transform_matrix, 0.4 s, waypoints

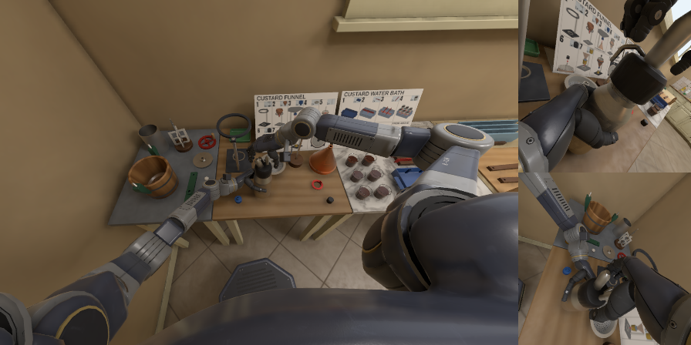R 476 -118 246, 0 -1 -100, 54 84 -1, 80, tips 15 -1 124, 21 94 125, 4 95 125, -13 95 122, -27 92 108. L 470 -129 97, -41 -85 -34, -90 44 0, 71, tips 15 -8 124, 21 -100 126, 4 -90 126, -13 -92 122, -28 -94 107. Base. Head -13 57. Camera 103 -17 768, 53 -12 -84, -22 -98 0
right matrix: -0.844 0.537 -0.004 0.476 0.537 0.844 -0.009 -0.118 -0.001 -0.010 -1.000 0.246; gripper: 0.080; thumb: 0.015 -0.001 0.124; index: 0.021 0.094 0.125; middle: 0.004 0.095 0.125; ring: -0.013 0.095 0.122; little: -0.027 0.092 0.108
left matrix: -0.147 -0.900 -0.411 0.470 -0.303 0.437 -0.847 -0.129 0.942 0.000 -0.337 0.097; gripper: 0.071; thumb: 0.015 -0.008 0.124; index: 0.021 -0.100 0.126; middle: 0.004 -0.090 0.126; ring: -0.013 -0.092 0.122; little: -0.028 -0.094 0.107
base: 0.000 0.000 0.000
head: -0.221 0.991

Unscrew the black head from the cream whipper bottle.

right matrix: -0.347 0.938 -0.004 0.476 0.938 0.347 -0.001 -0.116 0.001 -0.004 -1.000 0.245; index: 0.021 0.095 0.125; little: -0.028 0.095 0.106
left matrix: -0.149 -0.900 -0.410 0.470 -0.307 0.436 -0.846 -0.129 0.940 0.000 -0.341 0.097; gripper: 0.057; thumb: 0.019 -0.063 0.107; index: 0.021 -0.080 0.129; middle: 0.004 -0.073 0.123; ring: -0.012 -0.082 0.122
head: -0.221 0.988
